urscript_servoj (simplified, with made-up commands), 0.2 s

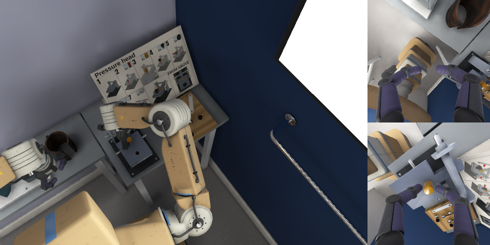R joints 130 12 -134 96 -53 34 -165, 424 -191 944, -1 -1 -100, 91 -42 0, 27, tips 0 -22 146, 0 22 146. L joints 126 3 -99 89 -84 34 -50, 367 75 1025, 0 0 -100, 70 -71 0, 27, tips 0 22 130, 0 -21 131. Torso joints 449. Base. Camera -68 -207 2080, 37 -17 -91, -42 -91 0
right: servoj([2.2743, 0.2100, -2.3354, 1.6712, -0.9207, 0.5940, -2.8823])
right: rq_move(201)
right: set_thumb([0.000, -0.022, 0.146])
right: set_index([0.000, 0.022, 0.146])
left: servoj([2.2039, 0.0469, -1.7219, 1.5578, -1.4627, 0.5919, -0.8647])
left: rq_move(200)
left: set_thumb([0.000, 0.022, 0.130])
left: set_index([0.000, -0.021, 0.131])
set_torso([0.449])
set_base([0.000, 0.000, 0.0000])

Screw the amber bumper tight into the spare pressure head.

right: servoj([2.2747, 0.2113, -2.3344, 1.6735, -0.9212, 0.5928, -2.8794])
right: rq_move(219)
right: set_thumb([0.000, -0.017, 0.146])
right: set_index([0.000, 0.018, 0.146])
set_base([0.000, 0.000, 0.0001])
